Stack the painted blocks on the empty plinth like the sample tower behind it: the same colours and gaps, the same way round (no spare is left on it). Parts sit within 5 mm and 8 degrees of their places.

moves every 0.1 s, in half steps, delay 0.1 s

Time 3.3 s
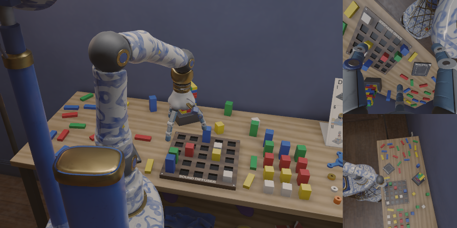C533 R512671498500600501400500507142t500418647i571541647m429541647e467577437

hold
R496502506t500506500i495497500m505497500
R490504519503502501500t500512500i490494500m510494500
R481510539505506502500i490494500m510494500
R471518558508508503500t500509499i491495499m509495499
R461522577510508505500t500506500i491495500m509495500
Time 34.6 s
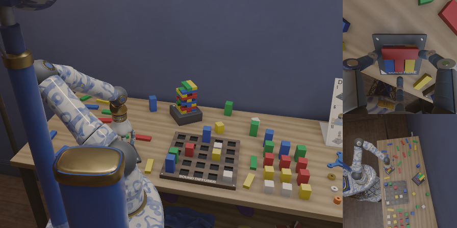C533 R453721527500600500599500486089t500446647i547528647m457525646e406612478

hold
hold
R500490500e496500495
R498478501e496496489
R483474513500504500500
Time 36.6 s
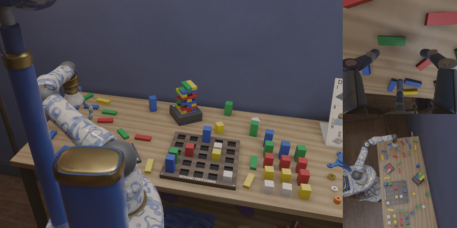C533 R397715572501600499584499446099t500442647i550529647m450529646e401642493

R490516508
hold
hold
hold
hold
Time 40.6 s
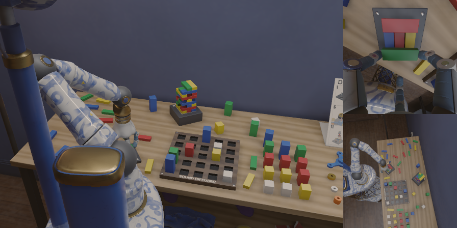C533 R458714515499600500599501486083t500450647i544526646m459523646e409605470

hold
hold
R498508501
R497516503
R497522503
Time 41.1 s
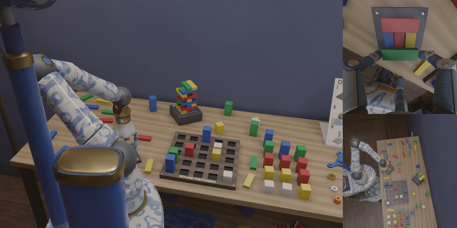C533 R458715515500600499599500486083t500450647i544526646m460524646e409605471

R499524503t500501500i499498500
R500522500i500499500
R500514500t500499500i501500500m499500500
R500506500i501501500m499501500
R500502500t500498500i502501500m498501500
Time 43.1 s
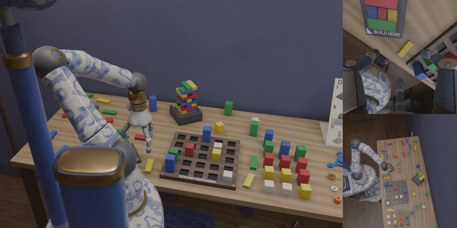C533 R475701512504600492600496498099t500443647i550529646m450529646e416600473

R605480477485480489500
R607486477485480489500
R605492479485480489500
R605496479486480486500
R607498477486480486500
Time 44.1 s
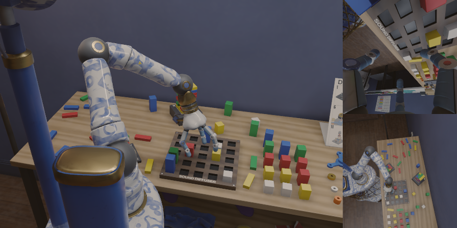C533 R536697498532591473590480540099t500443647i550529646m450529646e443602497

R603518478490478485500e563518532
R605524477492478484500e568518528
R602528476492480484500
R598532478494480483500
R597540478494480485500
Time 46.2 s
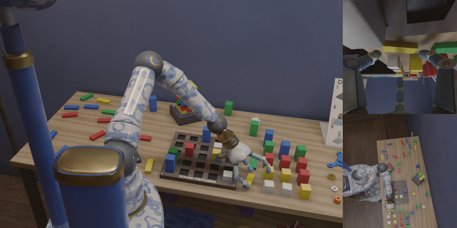C533 R583722488560576477567468567090t500447647i546527646m454527646e485619511

R500508500t500497500i499500500m501499500
Rt500501500i496497500m504497500
Rt500503500i495496500m505497500
Rt500505500i493495500m506496500
R500496500t500506500m505497500
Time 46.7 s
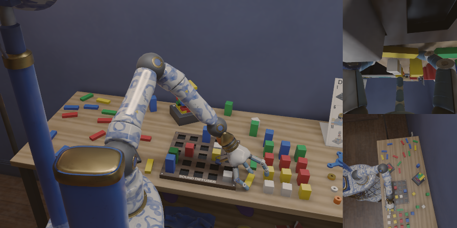C533 R583724488560577477567468567084t500447647i543525646m459524646e486620511

R498486501t500507500i494495500m504498500
R496472501500498500500t500505500i496495500m502499500
R485450506500496500500i497495500m499500500
R470430511500494500500t500503500i498495500m498501500
R447430518500490500500t500502500i498496500
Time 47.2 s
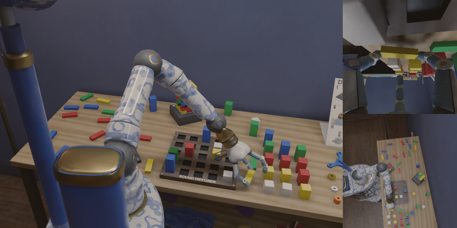C533 R582718489560577478566468568079t500449647i541526647m463521646e483616509

R427440528500486500500i498496500m498502500
R415452530500484500500m498501500
R410462532498482501500i499497499m498501500
R406470534498482501500i498496499m499500500
R404476534500482500500t500504499i496495499m501499500
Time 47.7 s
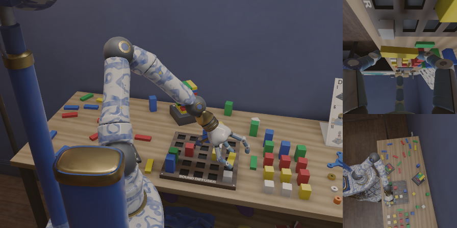C533 R562702496563577487556468577082t500448647i542525647m461523646e459603501

R403482532500482500500t500505500i494495500m503498500
R401486531500480500500
R403488531500480500500t500504500i495495500m502499500
R400490529498482501500t500503500i497495500m500501500e405508446
R400492529498482501500i498496500m498501500e407514441
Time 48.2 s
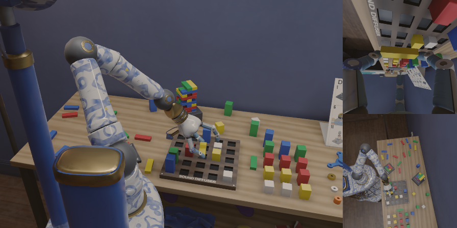C533 R535697506564577499540468585079t500448647i542526647m463521646e433599488

R400496529500480500500t500502500e418514435
R399498528500480500500i498497500m498501500
R401500527500482500500m498501500
R401502527500480500500
R400502525500480500500t500503499i497496499m501500500
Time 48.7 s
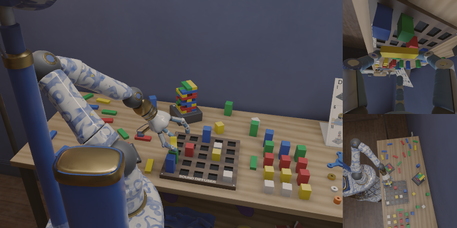C533 R510696513564576509526468591081t500448647i542525647m461522646e410603470

R399504526501480502500t500504499i495495499m502499500
R399508526501482502500t500505500i494494499m503498500
R399510526498482501500i496495500m502499500
R398512524498480501500t500504500i497496500m501500500e469528441
R399514521501480502500t500503500i498496500m499501500
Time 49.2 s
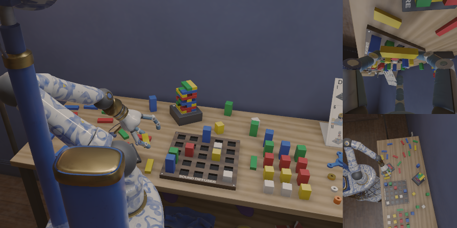C533 R479697521561576521507468595080t500448647i542525646m463521646e398610450

R401518521501482502500t500502500i498496500m498501500
R409524520501484502500i498497500
R423528516500486500500m498501500
R450526510498490501500i498497500
R476522505499494503500i497496500
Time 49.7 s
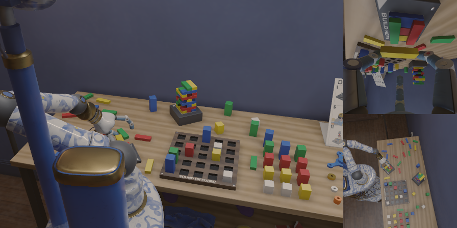C533 R455702526557576530493468594081t500448647i542525647m461522646e392618439

R493512503t500504500i496496500m501499500
R498504501i495495500m503498500
Rt500505500i494495499
Ri495495499m502499500
Rt500503499i497496499m499500500
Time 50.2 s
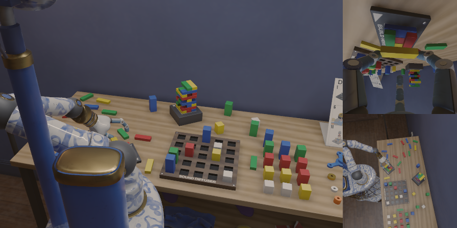C533 R450706527556577532490468594080t500448647i542525647m462522646e391619439

Rt500503500i498496500m498501500
Rt500502500i499496500
Ri499497500m498502500
R500500500
R498508501i498497500m499501500
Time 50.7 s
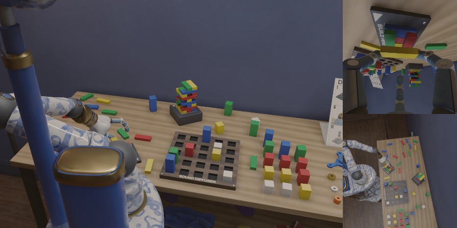C533 R450706527555577532490468594081t500448647i542525647m461522646e391619439

R498516501t500504500i495496500m502499500
R498522501t500506500i494495500m503498500
R498526501t500504500i495496500
R500522500t500501500i499499500m499500500
R500516500t500499500i502500500m497502500
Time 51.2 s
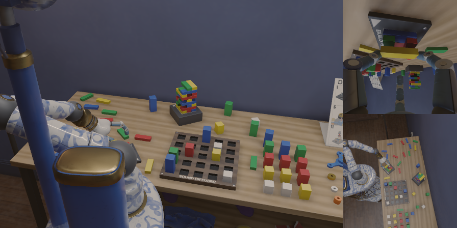C533 R450710527556577532490468594080t500448647i542525647m462522646e390621441

Rt500498500m496502500
Rt500497500i503500500m496502500
Rt500497500i503501500m497502500
Rt500494500i506503500m493504500
Rt500496500m491505500
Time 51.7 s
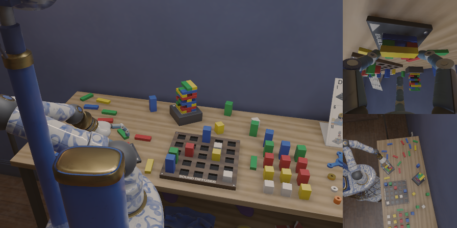C533 R450713527555577532490468594087t500445647i545526647m458524646e390622442

Rt500498500
hold
R500488500
R498474501
R487466505497494503500
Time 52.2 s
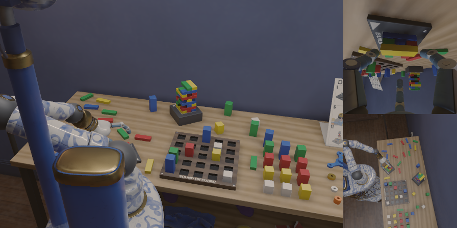C533 R450711527555577532490468594099t500442647i549529647m450529646e390621442

R474466510495486508500
R460476517492478512500e531452497
R448490522490472514500e534452511
R443502524489470515500
R441508525487468516500
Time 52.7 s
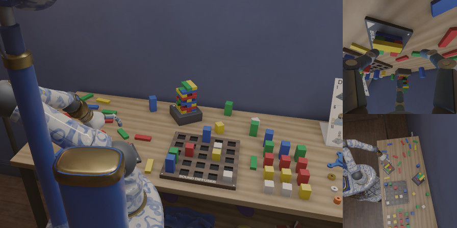C533 R439705531541584535475473593099t500442647i549529647m450529646e397610441

R442514526484468515500
R441518525483468513500
R441522525483468513500
R441524525483468513500
R445528525483470513500
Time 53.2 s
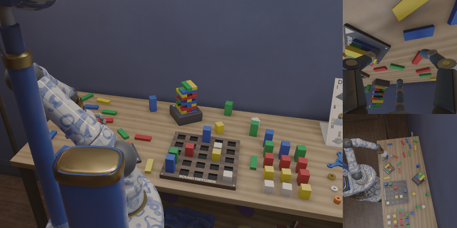C533 R422711538521593531451482585099t500442647i549529647m450529646e406601453

R450532521485472510500
R464528513488480509500
R479522508493490505500
R491514504
R498506501
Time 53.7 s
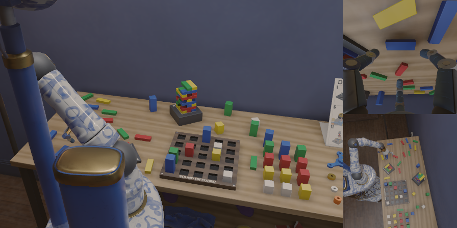C533 R412718542510597524437487577099t500442647i549529647m450529646e410602466

R502500499501498502500
hold
hold
R501508502
R501518504t500504499i499499499m503498500
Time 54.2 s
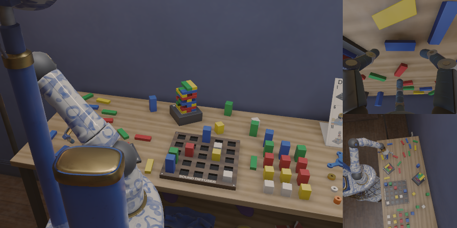C533 R412718542509597524436487576099t500442647i549529647m450529646e411602467

R501528504t500507499i497498499m505497500
R501532502t500506500i496497500e486520514
R500526500i495497500m505497500e488518509
R500516500e495510508
Re500504504
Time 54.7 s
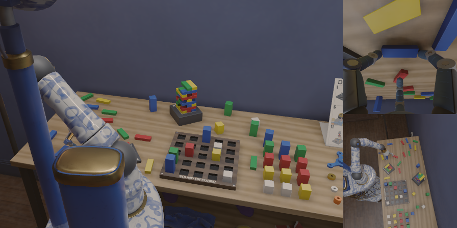C533 R412726542509597524437487576087t500448647i545526646m455526646e408606471

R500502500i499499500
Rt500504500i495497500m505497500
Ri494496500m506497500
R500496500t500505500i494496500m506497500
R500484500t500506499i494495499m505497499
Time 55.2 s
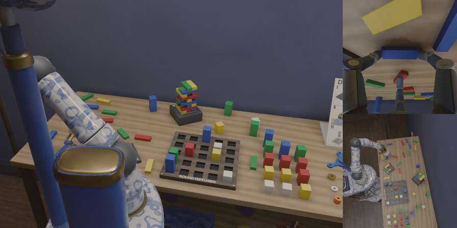C533 R412726542509597524437487576081t500449647i542526647m461523646e408606471

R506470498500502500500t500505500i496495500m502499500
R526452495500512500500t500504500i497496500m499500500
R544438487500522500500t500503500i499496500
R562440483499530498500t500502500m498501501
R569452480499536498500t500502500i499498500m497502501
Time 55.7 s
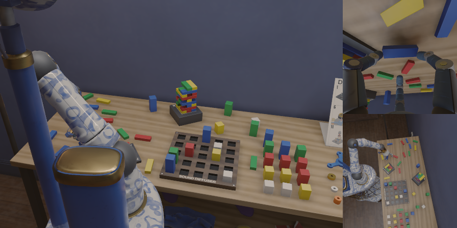C533 R418714540511597523445486583077t500451647i541524647m462521646e412600466

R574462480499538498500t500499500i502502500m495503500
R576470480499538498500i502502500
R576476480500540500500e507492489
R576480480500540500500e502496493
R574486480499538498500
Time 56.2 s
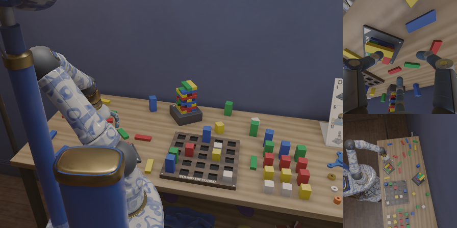C533 R439705535518597518478486597082t500451647i542525647m457524646e416595460

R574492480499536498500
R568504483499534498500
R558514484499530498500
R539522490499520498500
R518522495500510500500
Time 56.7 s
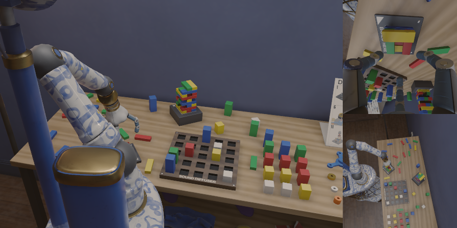C533 R457706530523597510509487599082t500451647i542525647m457525646e418595463

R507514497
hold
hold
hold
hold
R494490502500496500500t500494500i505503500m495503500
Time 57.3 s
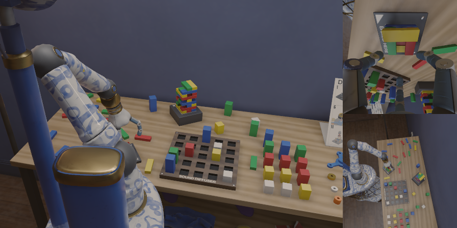C533 R459708529523597510512487598082t500451647i542525647m457525646e418596466

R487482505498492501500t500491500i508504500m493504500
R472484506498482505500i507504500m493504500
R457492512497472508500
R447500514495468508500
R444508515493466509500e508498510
